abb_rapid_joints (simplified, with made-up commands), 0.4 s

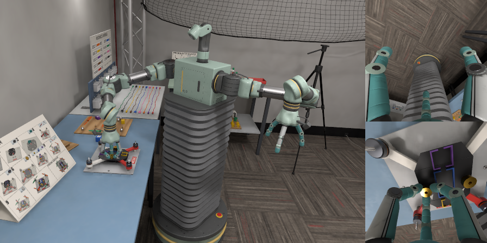R joints 78 27 -96 82 -127 93 34, 546 -147 59, -1 0 -100, -100 9 1, 18, tips 0 -16 146, 15 9 146, -15 9 146. L joints 93 110 -70 114 -138 143 -43, 204 579 304, 0 0 -100, 99 15 0, 142, tips 0 82 147, 71 -41 147, -71 -41 147. Torso joints 409. Base. Camera 1245 873 810, -71 -57 -41, -65 76 6
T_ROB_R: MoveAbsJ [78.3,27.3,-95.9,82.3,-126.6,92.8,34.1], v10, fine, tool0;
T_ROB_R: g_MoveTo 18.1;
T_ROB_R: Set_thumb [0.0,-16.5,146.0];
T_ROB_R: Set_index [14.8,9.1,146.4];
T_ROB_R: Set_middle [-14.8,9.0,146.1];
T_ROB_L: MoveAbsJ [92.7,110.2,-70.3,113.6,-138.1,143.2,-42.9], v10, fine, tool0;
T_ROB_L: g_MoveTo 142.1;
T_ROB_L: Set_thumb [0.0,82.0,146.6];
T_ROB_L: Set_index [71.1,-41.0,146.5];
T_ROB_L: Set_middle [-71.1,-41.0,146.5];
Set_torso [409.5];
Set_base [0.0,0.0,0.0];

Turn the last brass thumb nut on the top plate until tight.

T_ROB_R: MoveAbsJ [76.0,27.5,-91.8,82.3,-130.3,96.3,59.9], v50, fine, tool0;
T_ROB_R: g_MoveTo 3.4;
T_ROB_R: Set_thumb [0.0,-0.6,138.1];
T_ROB_R: Set_index [-6.4,-3.0,133.4];
T_ROB_R: Set_middle [3.8,-3.9,133.9];
T_ROB_L: MoveAbsJ [92.8,110.2,-70.3,113.7,-138.1,143.2,-42.9], v10, fine, tool0;
